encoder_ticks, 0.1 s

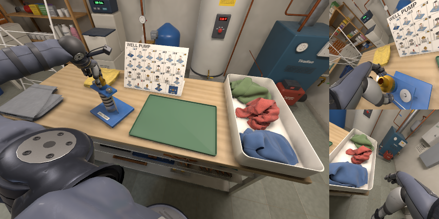R joints -21 123 22 116 89 -46 49, 516 -325 274, 0 0 -100, 100 0 0, 96, tips 15 -12 123, 21 106 124, 4 106 125, -13 107 122, -28 104 102. L joints 66 112 -66 115 66 -71 67, 356 611 220, 0 -1 -100, -56 -83 1, 56, tips 16 -11 125, 24 -82 125, 6 -82 125, -10 -39 62, -21 -40 56. Torso joints 715. Base. Head 36 47. Camera 115 47 586, 55 40 -73, 59 -81 0
1810,3449,2293,3370,3060,1520,2608,96,15,-12,123,21,106,124,4,106,125,-13,107,122,-28,104,102,2799,3325,1294,3354,2794,1245,2807,56,16,-11,125,24,-82,125,6,-82,125,-10,-39,62,-21,-40,56,715,0,0,2048,2457,2584

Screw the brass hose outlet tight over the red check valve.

1810,3449,2293,3370,3060,1520,2608,96,15,-12,123,21,106,124,4,106,125,-13,107,122,-28,104,102,2799,3324,1295,3353,2794,1244,2805,55,15,-12,125,24,-82,125,6,-81,126,-10,-39,64,-21,-40,58,715,0,0,2048,2456,2584
